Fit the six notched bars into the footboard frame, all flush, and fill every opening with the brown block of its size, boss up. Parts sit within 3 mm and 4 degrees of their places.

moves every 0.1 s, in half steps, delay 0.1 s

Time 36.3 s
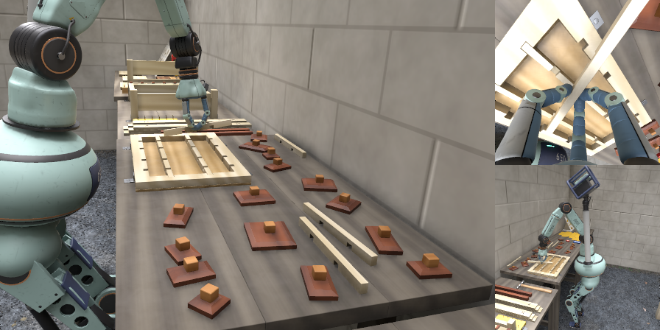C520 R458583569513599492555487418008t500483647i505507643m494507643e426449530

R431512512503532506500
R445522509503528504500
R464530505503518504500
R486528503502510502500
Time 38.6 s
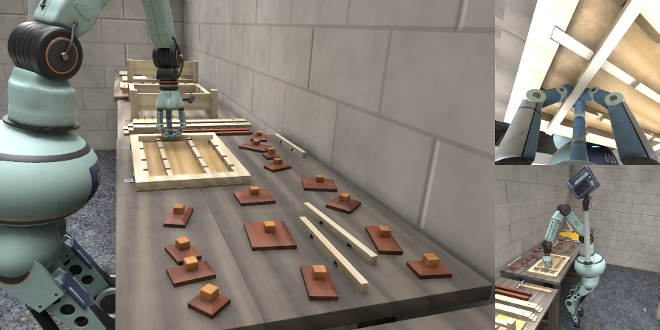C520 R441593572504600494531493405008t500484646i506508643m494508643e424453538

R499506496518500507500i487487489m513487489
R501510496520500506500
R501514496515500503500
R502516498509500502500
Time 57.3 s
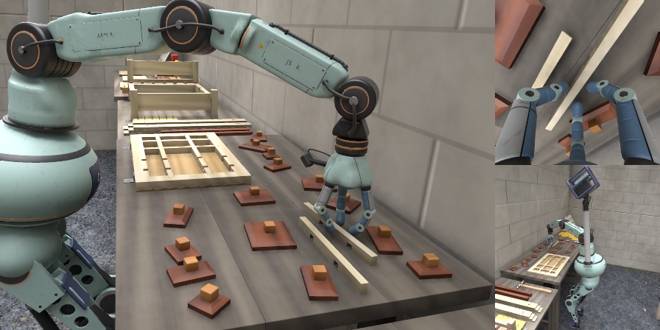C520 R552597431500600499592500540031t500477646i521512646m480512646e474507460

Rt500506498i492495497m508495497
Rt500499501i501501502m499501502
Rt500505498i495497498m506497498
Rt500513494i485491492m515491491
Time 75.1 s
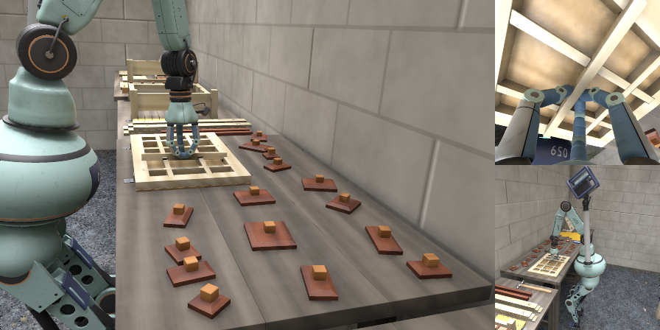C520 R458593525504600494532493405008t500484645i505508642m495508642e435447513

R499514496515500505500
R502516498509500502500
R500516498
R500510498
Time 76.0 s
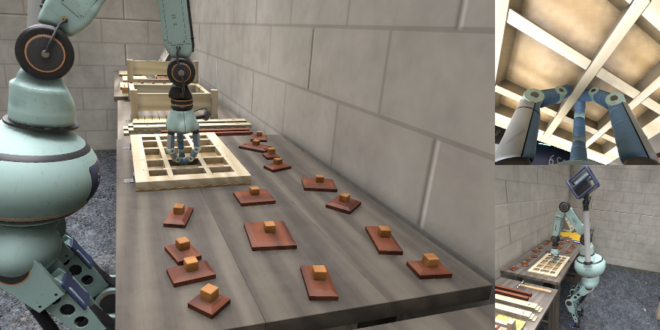C520 R458597525500600505531505405007t500484645i505508642m494508642e440450511

Rt500499500i499500500m501500500
Rt500498500i502501500m498501500
hold
hold
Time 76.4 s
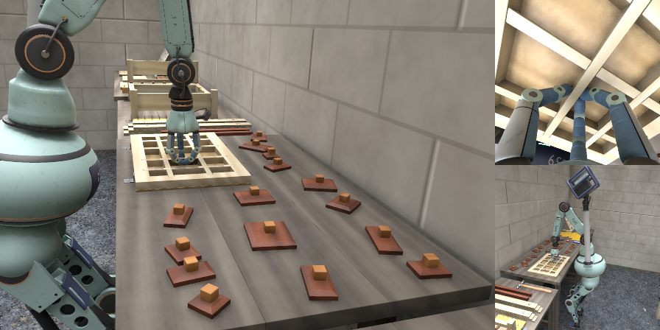C520 R458597524500600505531505405011t500481645i506509643m493509643e440450511

hold
R500494500t500494500i510504502m491504502
R500480500t500492501i515505504m486504504
R500464498t500494501i514504504
R499452494t500499501i507501502
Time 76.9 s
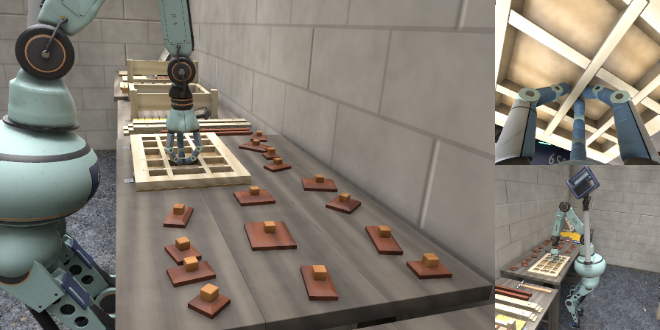C520 R458596525500600505531505405025t500476646i515512644m485511644e439449510

R505452473498504500500
R516460438498510500500
R523476410498514500500
R523490398498514500500
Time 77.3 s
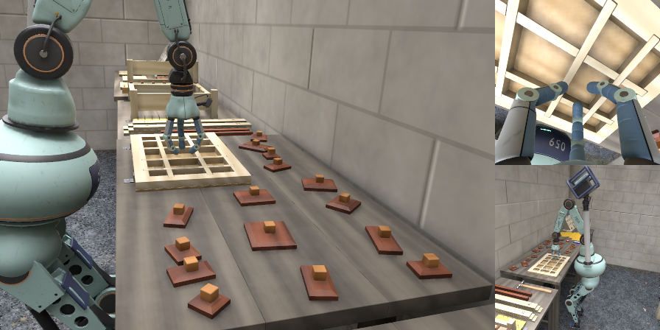C520 R460586518501600505528504404034t500475647i522513646m479513646e430442503

R518500393496512501500
R511502392496512501500
R507502389496514501500
R502502387496514501500
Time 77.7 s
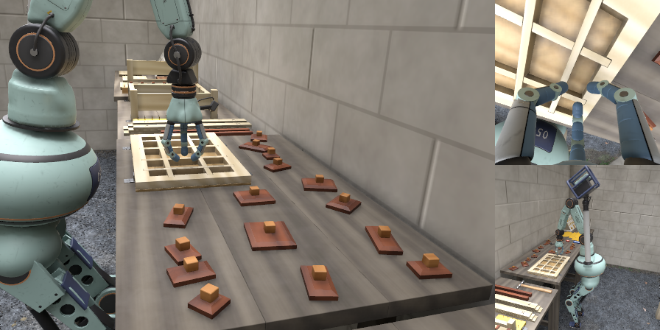C520 R464585496501600504519504402034t500475647i522513646m478513646e431441494

R502502387496514501500
R507502391496514501500
R511502390496514501500
R513502391496514501500
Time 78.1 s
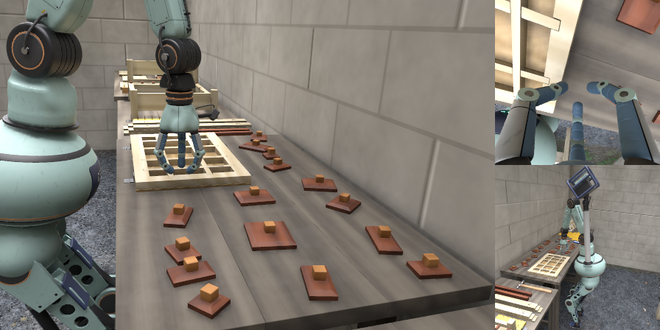C520 R466585472501600502508502400034t500475647i522513646m478513646e433442483

R514500395496514501500
R511500408496512501500
R508502425496510501500
R506504448
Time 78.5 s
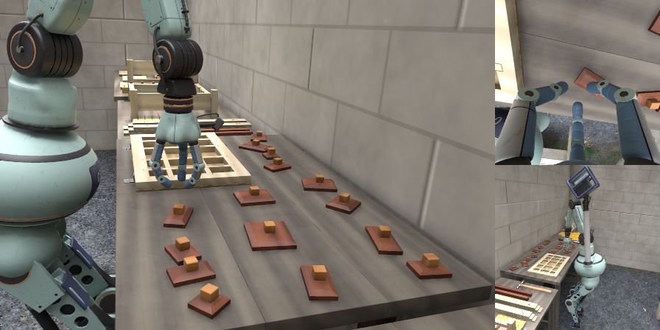C520 R469584450500600501498501400034t500475647i522513646m478513646e435445473

R506504468498504500500
R501504485
hold
hold
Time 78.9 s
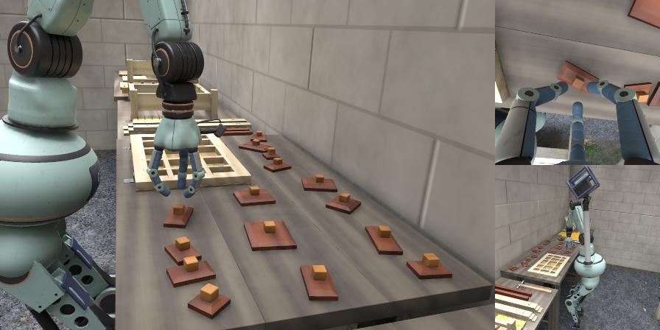C520 R470585442500600500494500400034t500475647i522513646m478513646e437447469

hold
hold
R503520504
R503538506500498498500
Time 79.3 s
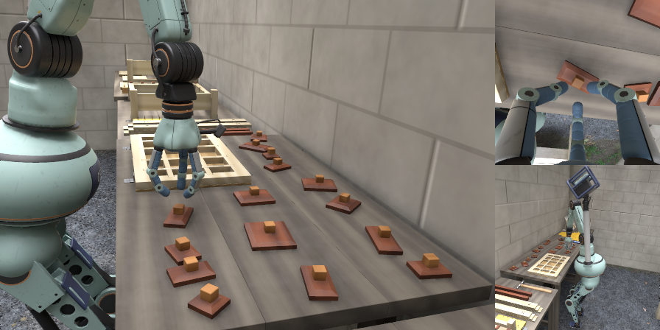C520 R470585442500600500494500400034t500475647i522513646m478513646e437447469

R503542504
R502534500500500500500
R500524500t500505498i494496498m506496498
R500516500t500503500i498499500m502498500
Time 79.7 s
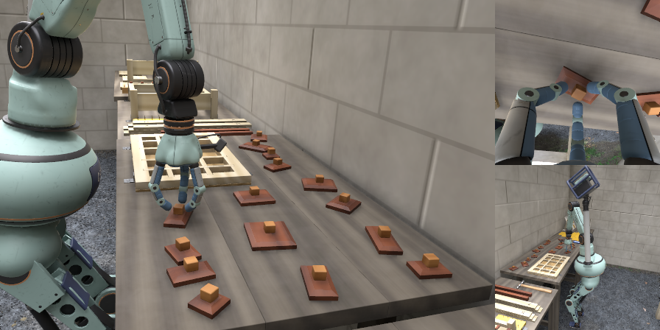C520 R470593442500600500495500400034t500475647i522513646m478513646e442451466

Rt500507498i492495497m508495497
Rt500498501i502501501m499501501
Rt500504499i494496498m506496498
Rt500509496i487493494m513493494
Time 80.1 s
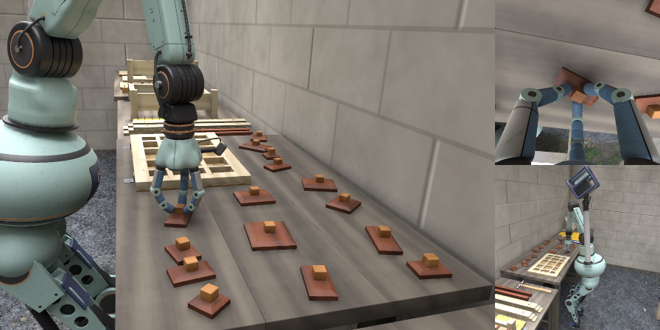C520 R470595442500600500495500400025t500479646i518510645m482510645e444453465

Rt500518491i478487486m522487486
Rt500518490i475487483m525487483
Rt500516491
R500496500t500514492i475489484m525489484
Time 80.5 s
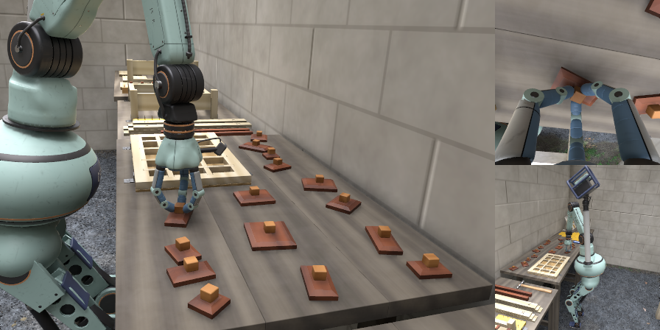C520 R470595442500600500495500400015t500486643i515506644m485506644e444453465

R500488500
R500472500
R500454500i475490484m525490484
R498444500
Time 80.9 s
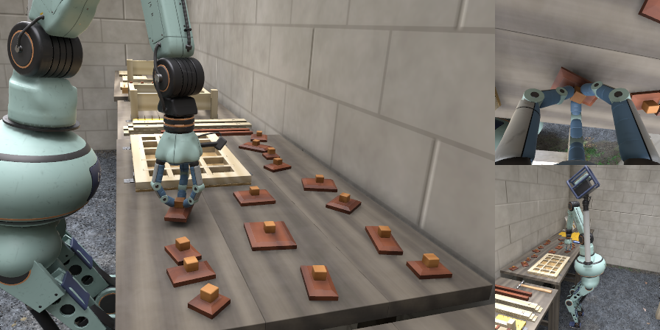C520 R470591442500600500495500400015t500486643i515506644m485506644e442451467

R498444500
R500458500
R502480500
hold
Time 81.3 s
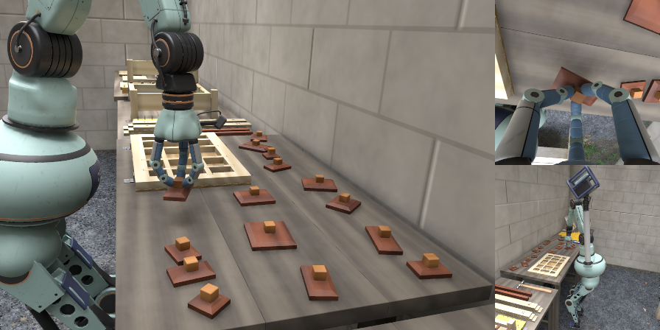C520 R470581442501600500495500400015t500486643i515506644m485506644e434444471

hold
hold
R494500532500488500500
R488500564500476498500
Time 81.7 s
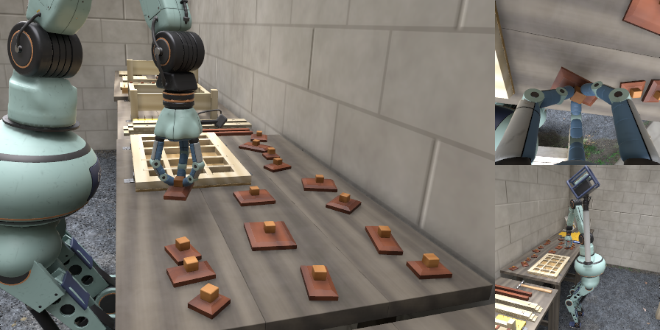C520 R470581443500600500496500400015t500486643i515506644m485506644e433444471

R484500583497468496500t500513493i474491484m526491484
R481500589497464496500
R483500591500462498500
R489500592500462498500
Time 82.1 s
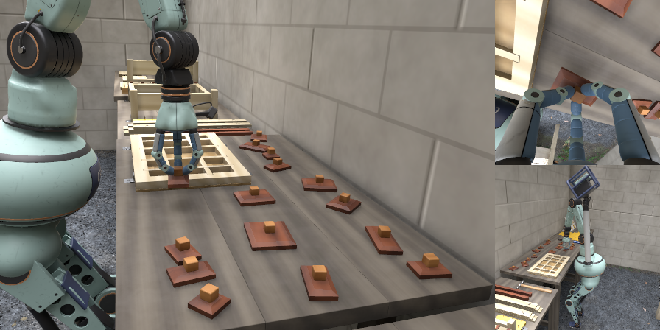C520 R466581461503600498521498402014t500486643i515506644m485506644e430441480

R502500591500464498500
R514500593500464498500
R517500597500462498500
R511500600498462498500
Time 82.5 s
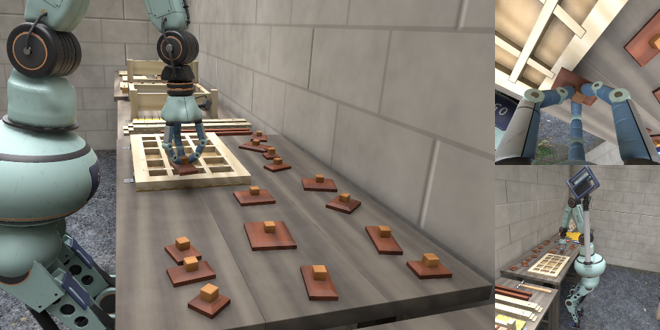C520 R466581478504600498544496410014t500487643i515506644m485506644e428439488

R502500604498464498500
R494498605500464498500i474491483m527491483
R486498607500464498500
R478500606498464498500
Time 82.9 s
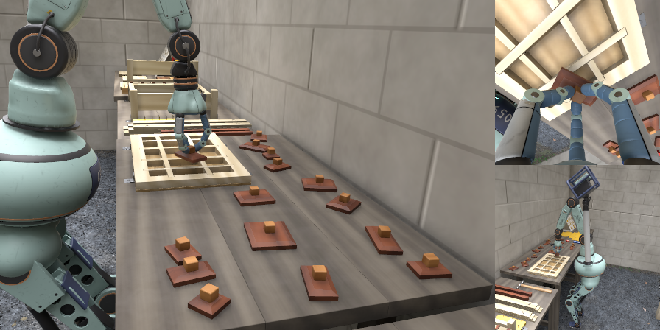C520 R466581503507600497570493428014t500487643i515506644m485506644e426439497

R469502604498462498500
R462502597498462498500
R457502590498464500500
R453500585496464501500
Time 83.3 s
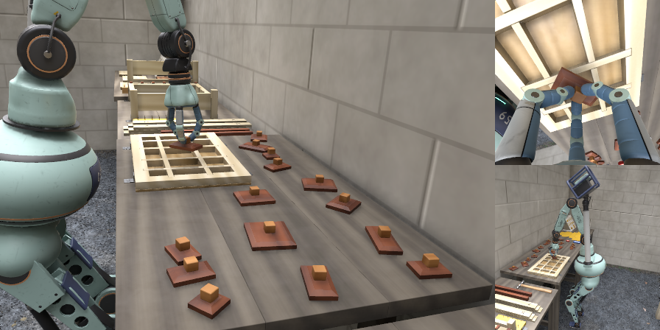C520 R460581523509600496585490448014t500487643i515506644m485506644e423439506

R453500581496462499500t500512494i473491483m527491482
R454502576496462499500
R465502580496464501500
R477500588496464501500
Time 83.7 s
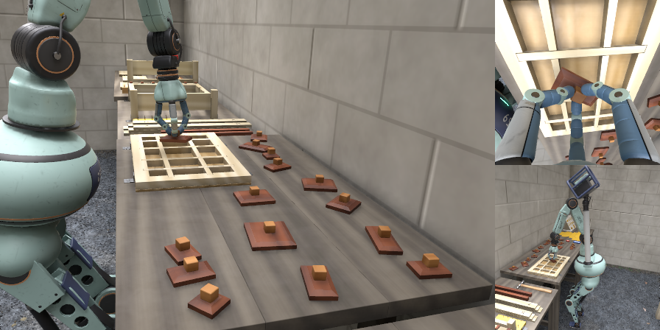C520 R448581542511599495597488478014t500487643i515507644m485506644e420440513

R482500593496464501500
R482502593496464501500
R480500594496464501500
R481502591496464499500
